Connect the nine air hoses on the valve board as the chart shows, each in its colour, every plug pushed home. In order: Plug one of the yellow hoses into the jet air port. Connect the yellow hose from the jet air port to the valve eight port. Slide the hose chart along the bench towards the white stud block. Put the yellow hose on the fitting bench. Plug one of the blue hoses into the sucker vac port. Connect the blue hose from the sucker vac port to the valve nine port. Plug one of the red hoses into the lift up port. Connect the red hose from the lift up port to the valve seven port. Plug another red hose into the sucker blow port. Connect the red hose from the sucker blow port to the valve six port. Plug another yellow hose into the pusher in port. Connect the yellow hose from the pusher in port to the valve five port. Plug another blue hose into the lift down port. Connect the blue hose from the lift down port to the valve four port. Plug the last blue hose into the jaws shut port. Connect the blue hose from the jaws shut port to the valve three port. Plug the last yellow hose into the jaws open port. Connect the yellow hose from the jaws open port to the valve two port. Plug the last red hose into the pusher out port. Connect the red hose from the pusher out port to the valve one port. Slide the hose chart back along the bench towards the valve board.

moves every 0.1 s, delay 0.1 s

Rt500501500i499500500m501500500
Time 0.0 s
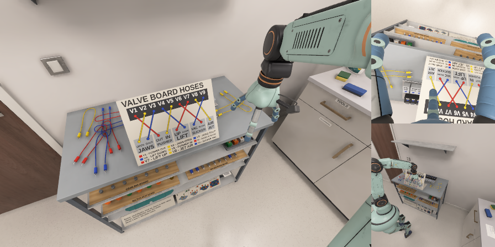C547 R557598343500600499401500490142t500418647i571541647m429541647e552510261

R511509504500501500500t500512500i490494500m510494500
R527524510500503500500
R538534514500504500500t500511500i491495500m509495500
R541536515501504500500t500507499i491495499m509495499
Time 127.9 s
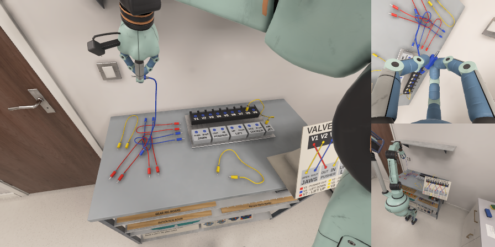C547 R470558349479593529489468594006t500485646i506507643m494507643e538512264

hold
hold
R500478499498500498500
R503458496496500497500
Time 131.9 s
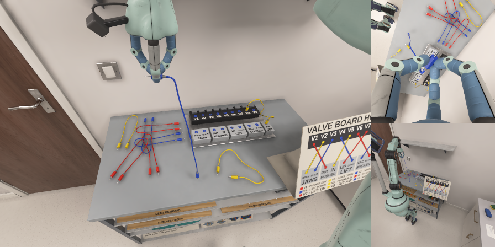C547 R484547332493599510486489598006t500485646i506507643m494507643e541510260

hold
hold
hold
hold
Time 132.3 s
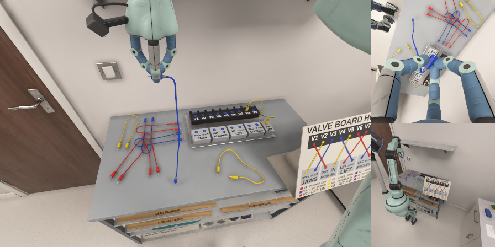C547 R484547332493599510486489598006t500485646i506507643m494507643e541510260

hold
hold
hold
hold
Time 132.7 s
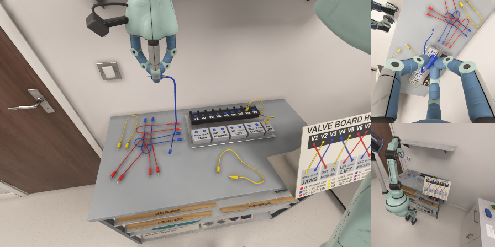C547 R484547332493599510486489598006t500485646i506507643m494507643e541510260

hold
hold
hold
hold
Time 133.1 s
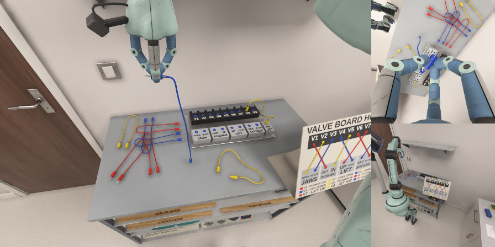C547 R484547332493599510486489598006t500485646i506507643m494507643e541510260

hold
R502522502500500499500
R504543503
R506552503501501498500
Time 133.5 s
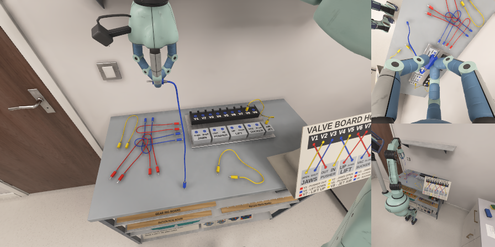C547 R485553332494599510486489598006t500485646i506507643m494507643e541510260

R507550501501501498500
R507551500501500498500
R508550499501500498500
R508550498
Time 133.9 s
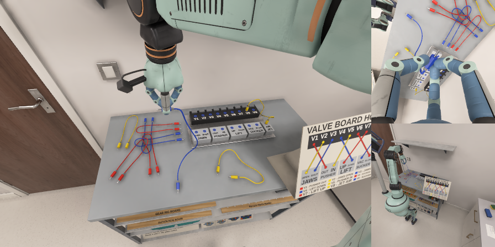C547 R488576333497599511486488598006t500485646i506507643m494507643e544509257

R509550497500501499500
R511550499500500498500
R513549503501500498500
R515548508
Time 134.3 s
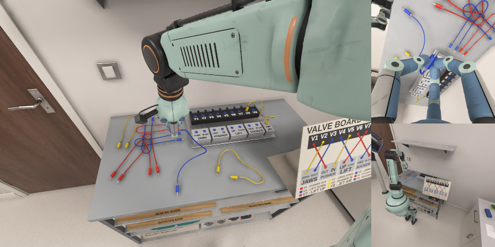C547 R492597332499599511486489598006t500485646i506507643m494507643e543509258

R517547511500500499500
R520544515500500498500
R522542519
R524539523
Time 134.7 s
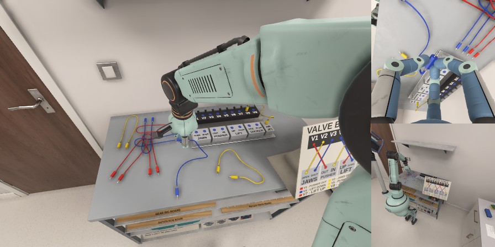C547 R500617338501599511486489598006t500485646i506507643m494507643e541512265

R525536527501500499500
R526531531501500498500
R527527535
R526524537500500499500
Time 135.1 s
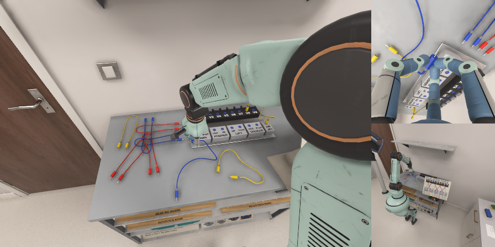C547 R511632350503599511486489598006t500485646i506507643m494507643e538517277

R523525538500499499500
R515532534
R507538526
R502526515
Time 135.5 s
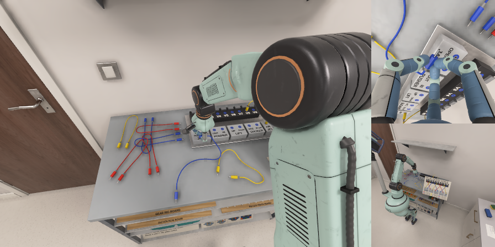C547 R520645364503599510485490598006t500485646i506507643m494507643e538526291

hold
R500499500
hold
hold
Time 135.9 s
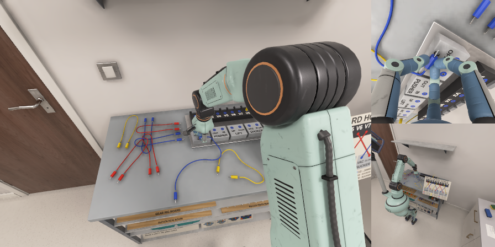C547 R520650367504599511485489598006t500485646i506507643m494507643e537530297

hold
hold
R499501501499500501500i489490492
Rt500510495i494493495m506493495
R499501501t500502499i503498501m497498501
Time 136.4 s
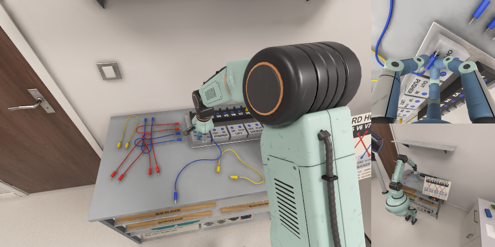C547 R520650367503599511485490598006t500485646i506507643m494507643e537531297

R499501500501500502500t500497501i509502503m490502503
R501501499506498510500t500496501i510502503m489503503
R503500497512497518500i510503503m489503503
R504500497513496519500t500498500i508502502m492502502
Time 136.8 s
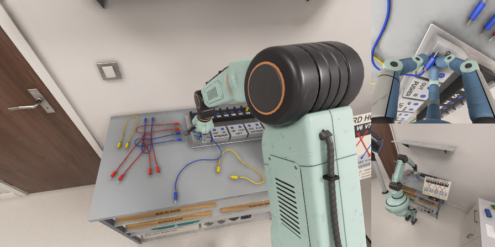C547 R520650367496599514485486598015t500482646i511508645m488508645e539529296

R505499498511496516500i503501501m497501501
R504500499509496514500i500500501m501500500
R503501499508496513500t500501500i499500500
R503502499509494515500
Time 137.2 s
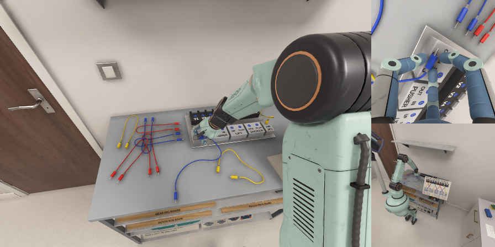C547 R520650366471591529486466593025t500480646i518510647m482510647e545526292

R503502499511492517500
R504502500512491519500m500499500
R504502500513488522500
R504503500514485523500m499499500
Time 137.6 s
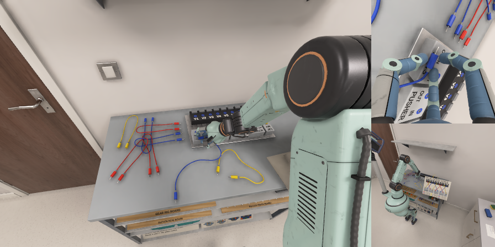C547 R521650366448577537487450585022t500481646i517510647m484510646e552528296

R504504499515483524500
R503505498515481523500
R503506498515480522500
R503506498513481519500
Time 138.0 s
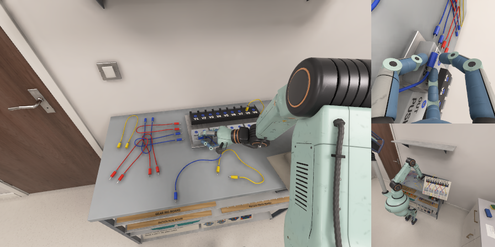C547 R522651365418547534488429570022t500481646i517510647m484509646e563542309

R502504498507488512500
hold
Rm499499501
hold
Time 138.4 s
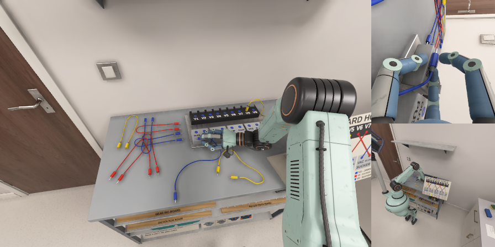C547 R522652365407527523491419559022t500481646i517510647m484510646e569555316

hold
R499500499
R497500499
R495500499
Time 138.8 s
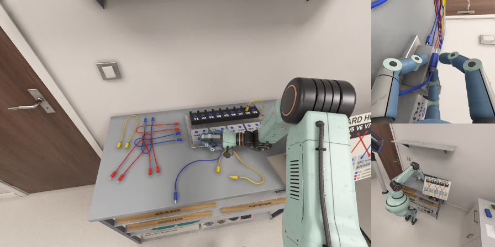C547 R522652364407527523491419559023t500481646i517510647m484510647e569555316

hold
Rm499498499
hold
hold
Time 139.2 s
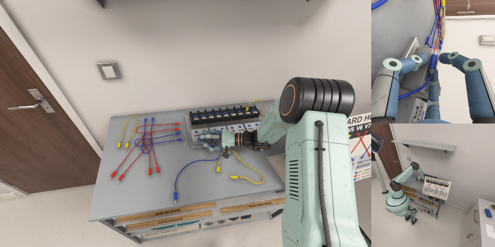C547 R521652364407527523491419559022t500481646i517510647m484510647e568555316

hold
hold
Rt500505500i496497500m504497500
Rm504498500
Rt500505500i495497500
